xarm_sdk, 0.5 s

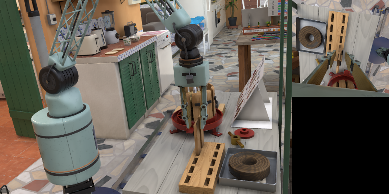R 499 -497 176, 0 1 -100, -76 65 1, 42. Base. Camera 13 -1497 690, 27 91 -33, 94 -32 -13
arm.set_servo_cartesian([499.0, -496.8, 176.2, 179.7, 0.5, -130.6])
arm.set_gripper_position(203)
base.move(0.0, 0.0, 0.0)

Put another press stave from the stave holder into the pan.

arm.set_servo_cartesian([498.6, -496.3, 158.6, 180.0, 0.1, -130.6])
arm.set_gripper_position(0)
